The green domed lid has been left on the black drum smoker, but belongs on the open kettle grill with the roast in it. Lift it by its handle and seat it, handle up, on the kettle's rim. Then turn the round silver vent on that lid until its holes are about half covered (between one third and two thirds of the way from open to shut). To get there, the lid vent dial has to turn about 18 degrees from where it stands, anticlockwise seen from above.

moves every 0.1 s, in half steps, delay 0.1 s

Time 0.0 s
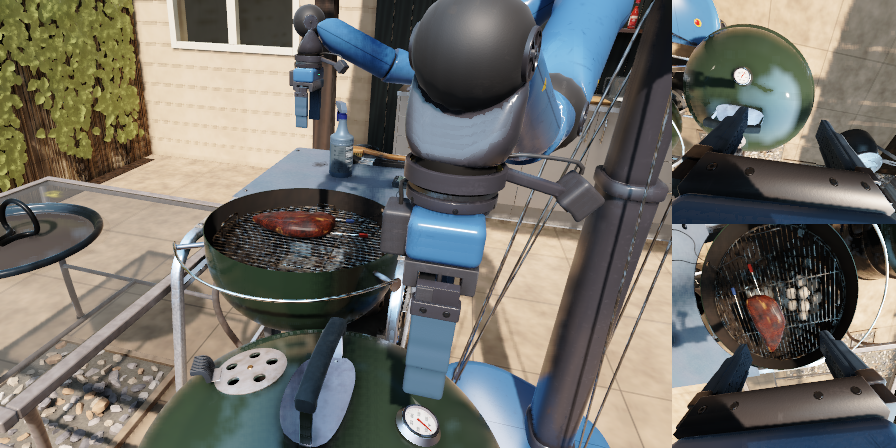C525 R486566539500600500474500403094e561532549 L522566326500600500474500403094e565528390

hold
R502500500 L502500502502500502500
R502500502500502502468 L501504504503498505460
R503500507 L501510508507494507500
R503500509499502504500 L502514514510492512500
R505502509501504506500 L502518523513488517500
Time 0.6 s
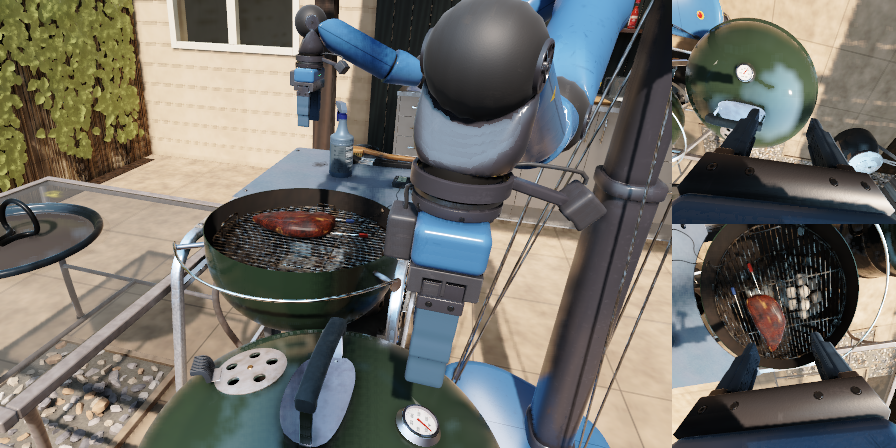C525 R486567540499600500473500404064e562533550 L522567327496600504477503403059e566529390

R508504514501506506500 L501520527519484520500
R507504517499506508500 L503524527522482522500
R509504520498508510500 L503524527522482522500
R510504522500510512500 L503524527522482522500
R512504524500510512500 L499522526522480522500
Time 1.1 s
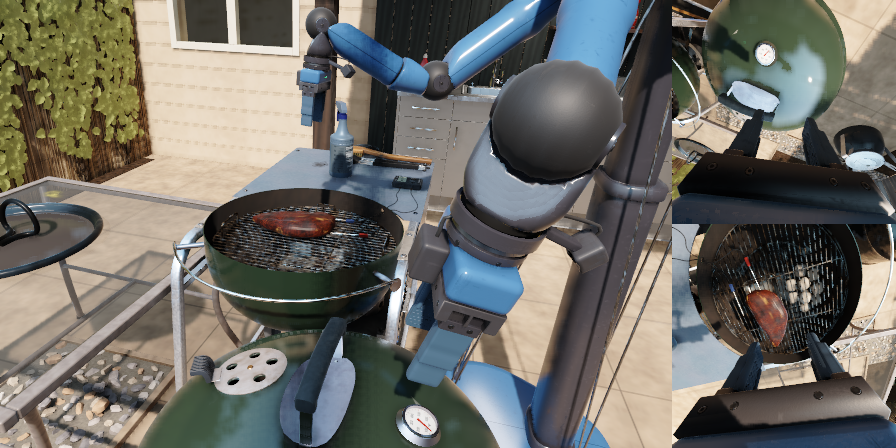C525 R488568545491600500467497406062e566539552 L522574335475595520490518402054e573536391

R513504529500510514500 L500520524523478520500
R515502529500512514500 L502520525523480520500
R515502529500512514500 L502520525523480520500
R515502529502512514500 L502520523523478518500
R517502529501512516500 L502518521525478519500
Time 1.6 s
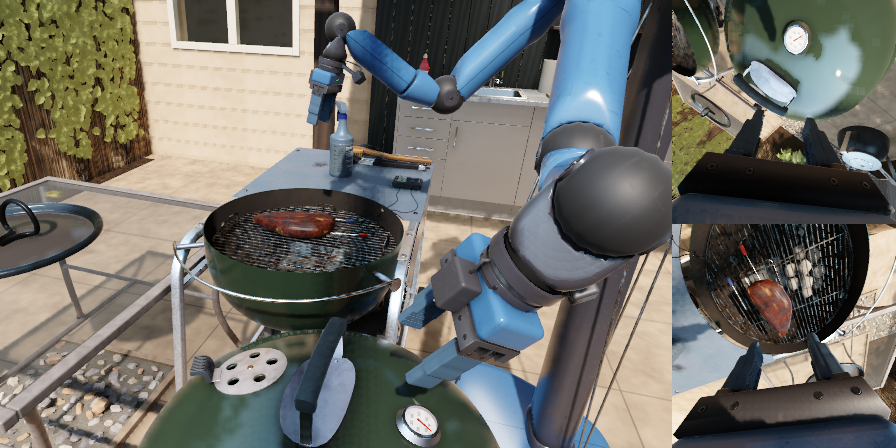C525 R492568552477597501458491410062e575548555 L523580341452582532504539408054e581543395

R517500529499512516500 L502518521525480519500
R517500529500512514500 L502518521524480516500
R518500527500510514500 L502516521524478516500
R519500530500510514500 L500516520526478517500
R519498530500512514500 L501516518526480517500
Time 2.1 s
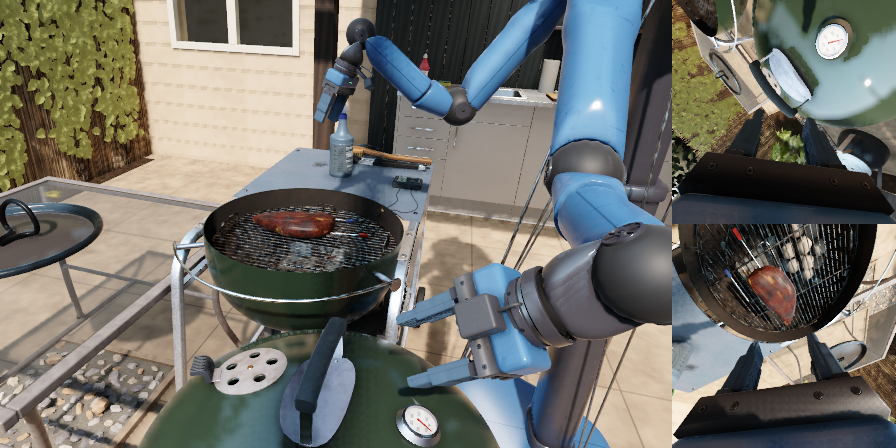C525 R497569560463593504450484415062e585556558 L523585347433564538514561422054e588550400

R521496528500512514500 L503516519526480517500
R521496528499512516500 L503516519526478517500
R521496528499512516500 L503514517526478515500
R523494528500510514500 L503514517526480515500
R523492528500510514500 L501514516526480515500
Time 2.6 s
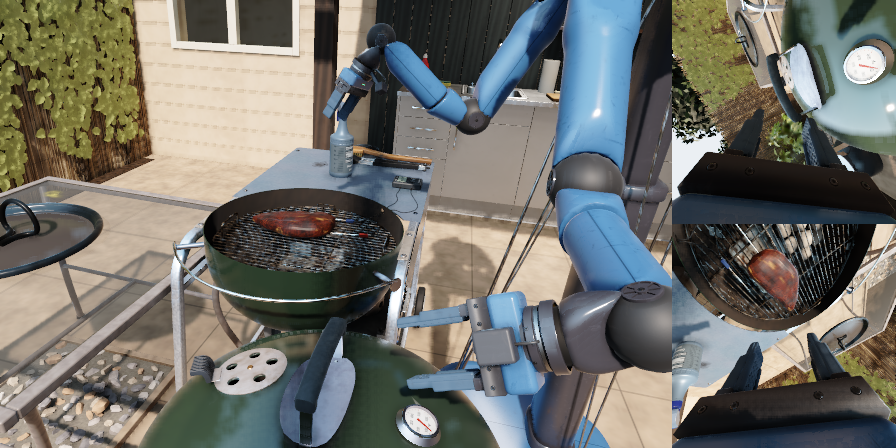C525 R503568568451587509443476421062e596563561 L524589352417543536517580443054e594557407

R524494527500512514500 L502516514526480515500
R524494527502512514500 L503516515526480517500
R524492527502512514500 L503514515527480517500
R522490524500510514500 L503514515528480515500
R521490522500508514500 L504514513526480515500
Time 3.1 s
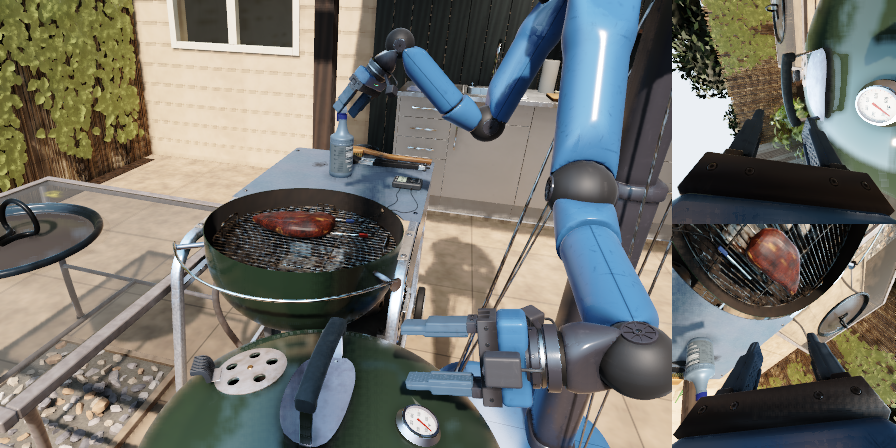C525 R510565576440579515439468428062e607567562 L524593356406522527513594469054e598562415

R519494520500508510500 L504514513526480515500
R517494517501506508500 L506514513526482515500
R512494512499506508500 L504512513524484514500
R511496508499504506500 L503510509520486512500
R507496507501502504500 L501508506515490509500
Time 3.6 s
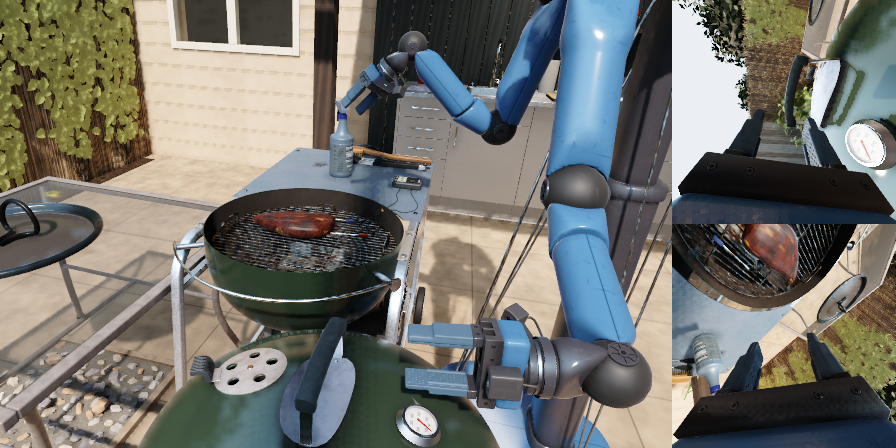C525 R514564580434573518438461432062e615569562 L525597360401504514503600494054e600566424

R505498505502502502500 L501506504509494506500
L502502502
hold
hold
L498500500
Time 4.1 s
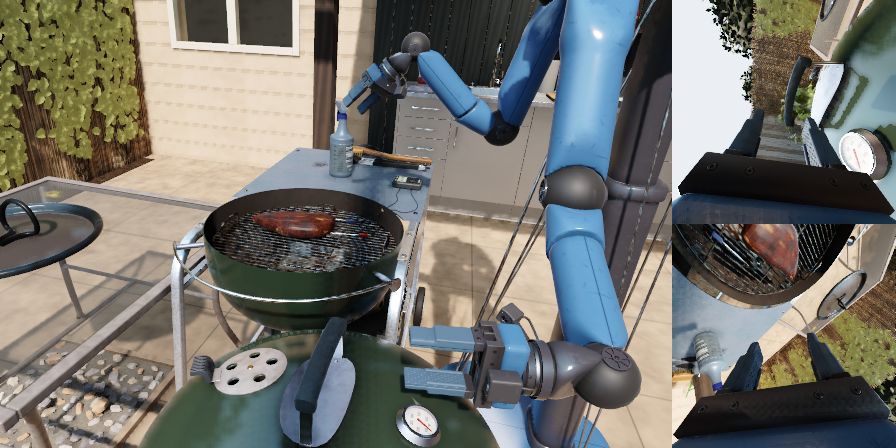C525 R515563581434572519438461432062e617570562 L526598360400500510500600500054e601567426

L492502501
L484502501
L469506503
L453510504
L436512505
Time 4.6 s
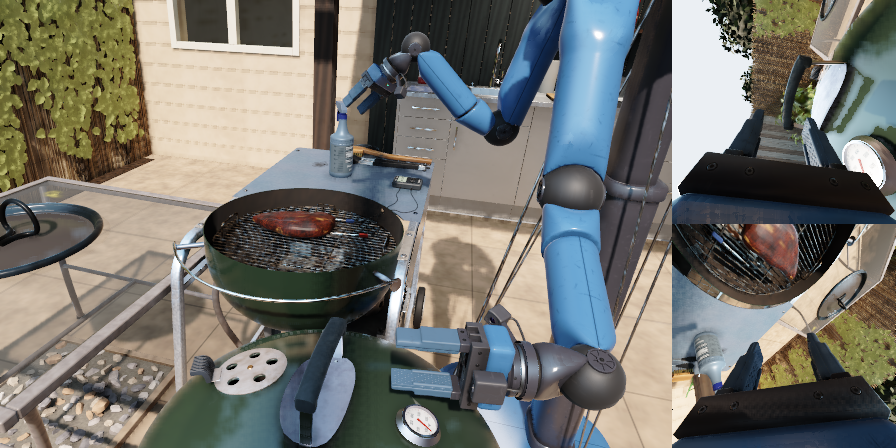C525 R515563581434572519438461432062e617570562 L520599361401500510500600500054e599566425

L422512507
L415508507
L420504506
L432502506
L448500505
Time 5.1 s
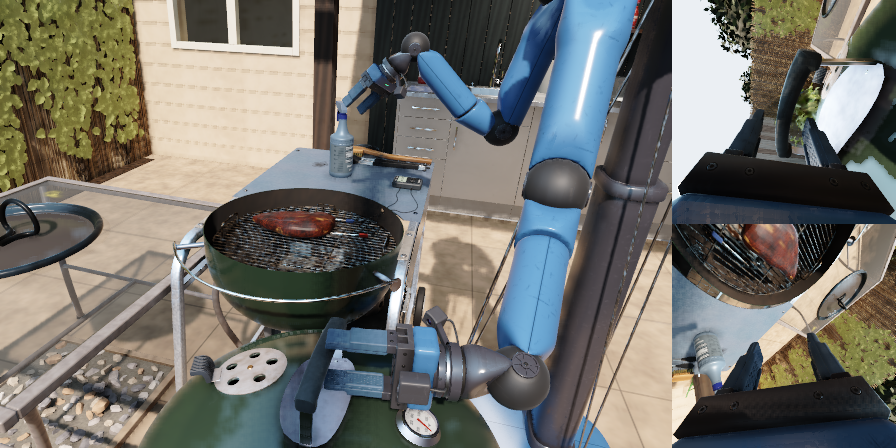C525 R515563581434572519438461432062e617570562 L499602363401500510500600500054e590563419

L465500502
L479500502
hold
hold
L500498500502500500460
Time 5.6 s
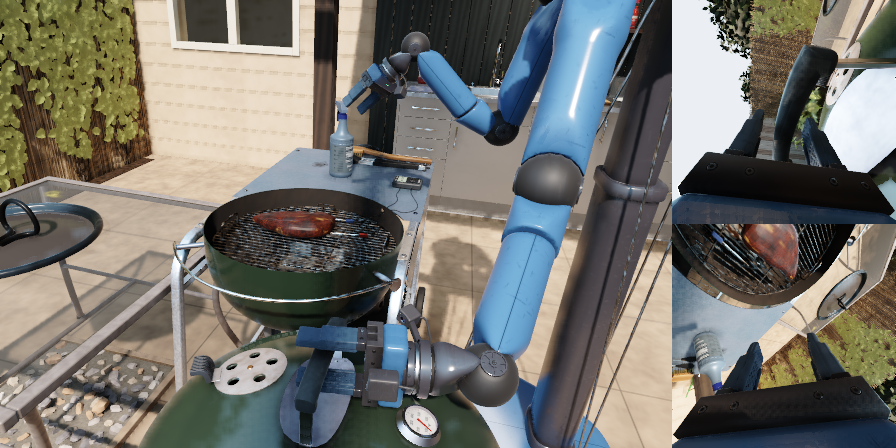C525 R515563581434572519438461432062e617570562 L492602364401500510500600500054e585560417

L500498500502500500460
L500500500500500500460
hold
L500500500500500500460
L500498500500500500470
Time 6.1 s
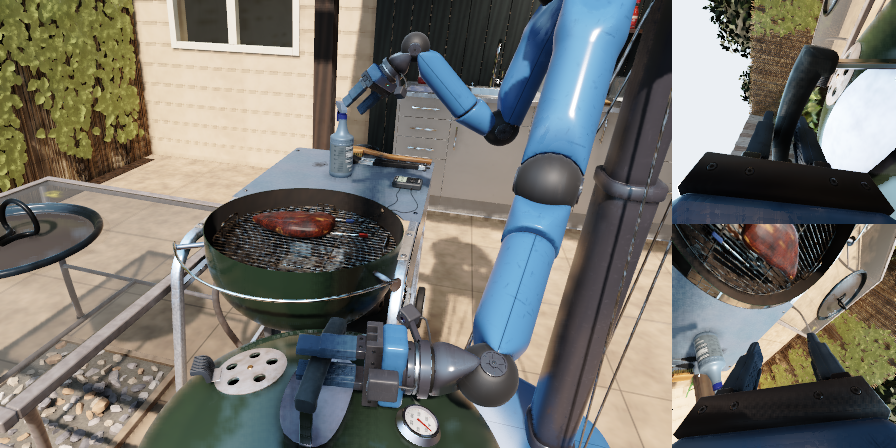C525 R515563581434572519438461432062e617570562 L492602364400500510500600500025e585560416

hold
hold
hold
hold
hold
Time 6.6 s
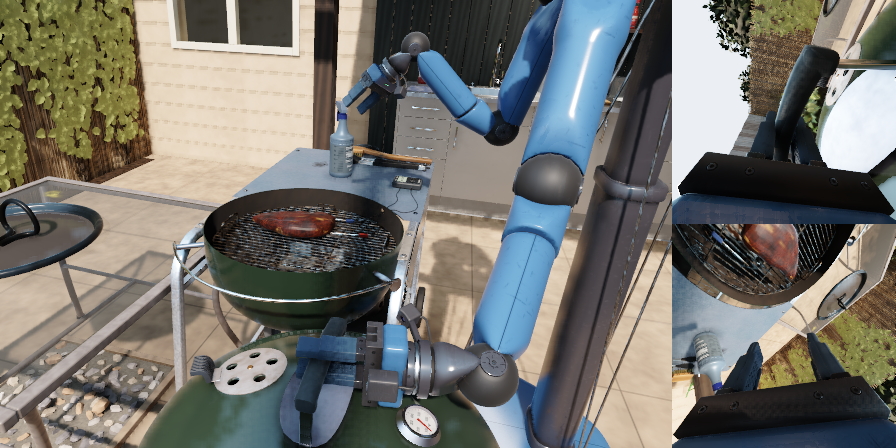C525 R515563581434572519438461432062e617570562 L492602363400500510500600501025e585560417

hold
hold
hold
L502496500
hold
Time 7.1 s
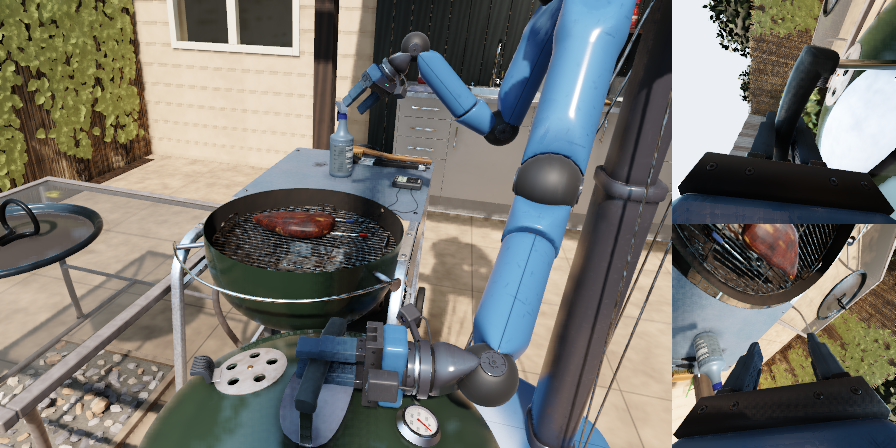C525 R515563581434572519438461432062e617570562 L492602363400500510500600501025e585560417

hold
hold
L502488500
L502476502
L502456502
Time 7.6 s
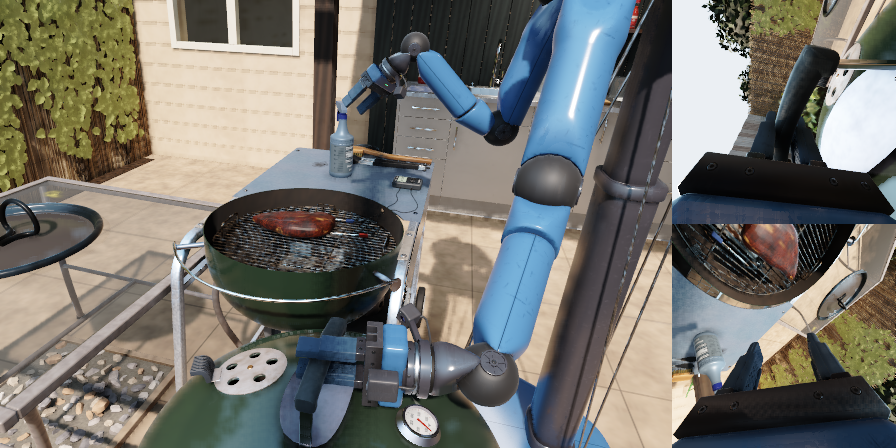C525 R515563580434572520438461432062e617570562 L492602363400501510501600501025e585560417

L504432503
L506412503
R512498512498500502500 L509402508
L509432508
L505456505
